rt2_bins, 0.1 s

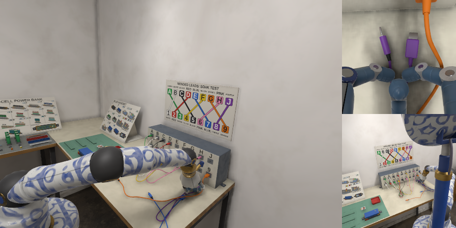R 655 -249 1, 41 14 -90, -43 -85 -32, 17, tips 0 -15 132, 13 6 132, 18 -10 95. Base. Camera 30 -677 561, 70 67 -24, 70 -71 6

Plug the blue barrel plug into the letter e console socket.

0 127 126 129 128 128 128 223 128 128 128 128 128 128 128 128 128 128 128 128
